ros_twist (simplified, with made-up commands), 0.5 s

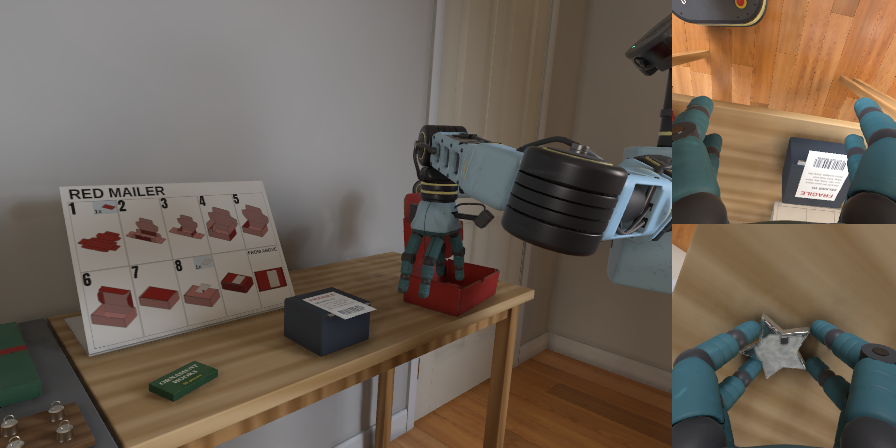R 633 -191 16, 0 0 -100, -45 89 0, 40, tips 19 -26 131, 19 29 132, -19 28 131, -19 -28 131. L 342 309 141, -1 0 -100, 0 100 0, 112, tips 18 66 131, 19 -66 131, -19 -66 131, -19 66 131. Base. Camera 11 989 361, 62 -77 -18, -78 -63 4

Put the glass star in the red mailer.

right_twist: {linear: {x: 0.000, y: 0.000, z: 0.000}, angular: {x: 0.00, y: 0.00, z: 0.00}}
right_gripper: {position: 0.022}
right_thumb: {thumb_x: 0.000, thumb_y: 0.014, thumb_z: -0.005}
right_index: {index_x: 0.000, index_y: -0.030, index_z: -0.008}
right_middle: {middle_x: 0.000, middle_y: -0.023, middle_z: -0.008}
right_ring: {ring_x: 0.000, ring_y: 0.024, ring_z: -0.008}
left_twist: {linear: {x: 0.000, y: 0.000, z: 0.000}, angular: {x: 0.00, y: 0.00, z: 0.00}}
left_gripper: {position: 0.112}
left_thumb: {thumb_x: 0.000, thumb_y: 0.000, thumb_z: 0.000}
left_index: {index_x: 0.000, index_y: 0.000, index_z: 0.000}
left_middle: {middle_x: 0.000, middle_y: 0.000, middle_z: 0.000}
left_ring: {ring_x: 0.000, ring_y: 0.000, ring_z: 0.000}
cmd_vel: {linear: {x: 0.000, y: 0.000}, angular: {z: 0.000}}
